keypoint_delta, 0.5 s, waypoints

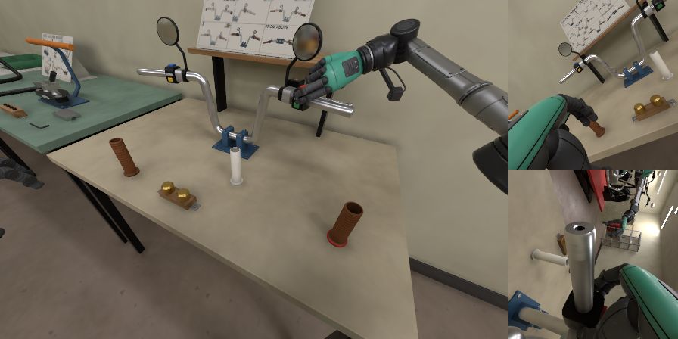R 140 160 511, -61 57 55, -66 0 -75, 43, tips 15 18 124, 23 77 125, 6 77 125, -10 43 56, -22 42 51. L -378 241 189, 13 89 45, -23 46 -86, 66, tips 15 -6 124, 23 -87 126, 7 -87 125, -10 -41 66, -22 -39 59. Base. Head -6 26. Camera 427, 2 64 77, 100 -2 0

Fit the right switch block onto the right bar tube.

R496501505491499488511499511t503543484i498477494m499476491r500499500l501500500 L500500500501498504499502496t500500500i500500500m500500500r500500500l500500500 B500500500 E501500
